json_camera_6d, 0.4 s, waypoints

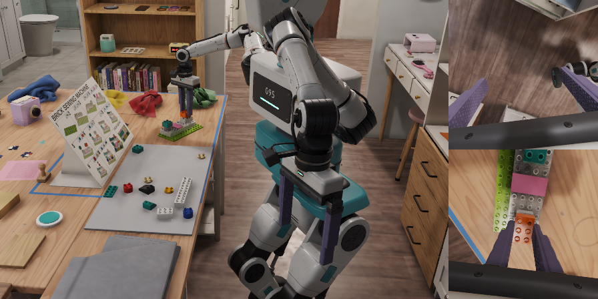R -167 -168 2065, 0 89 45, -79 -28 55, 30. L 159 174 927, -1 89 45, -45 -41 79, 128. Base. Camera 861, 1 -89 -45
{"right": {"position": [-0.167, -0.168, 2.065], "rotation": [-0.619, 0.354, -0.701, -0.786, -0.284, 0.549], "gripper": 0.030}, "left": {"position": [0.159, 0.174, 0.927], "rotation": [-0.893, 0.199, -0.404, -0.451, -0.406, 0.795], "gripper": 0.128}, "base": [0.000, 0.000, 0.000]}

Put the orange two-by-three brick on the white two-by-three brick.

{"right": {"position": [-0.168, -0.161, 2.068], "rotation": [-0.618, 0.354, -0.702, -0.786, -0.284, 0.549], "gripper": 0.000}, "left": {"position": [0.159, 0.174, 0.927], "rotation": [-0.893, 0.199, -0.404, -0.451, -0.406, 0.795], "gripper": 0.128}, "base": [0.000, 0.000, 0.000]}
